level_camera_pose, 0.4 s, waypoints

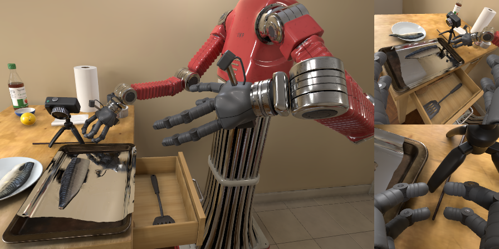R -371 442 830, -59 71 -39, -55 0 84, 17, tips 18 -17 131, 18 16 131, -18 16 131, -18 -16 131. L 3 160 436, -79 37 48, 41 -25 88, 126, tips 18 74 147, 18 -74 147, -18 -74 147, -18 74 147. Camera 610, 3 39 92, 100 -7 0
R407610457441571461445500584017t500500500i500500500m500500500r500500500 L501540359421537548541475588126t500500500i500500500m500500500r500500500

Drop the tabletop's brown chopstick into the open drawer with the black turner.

R407614457441572462446500584017
